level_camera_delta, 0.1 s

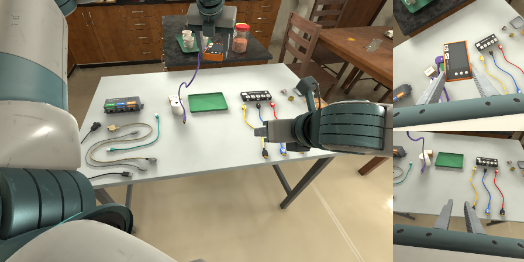R 198 385 360, -12 74 66, 99 6 11, 31. L 60 275 635, 13 88 46, 96 0 -27, 70. Camera 580, 0 73 69, 100 0 0

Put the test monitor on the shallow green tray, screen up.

R500500500500500500501 L492515548502469500490
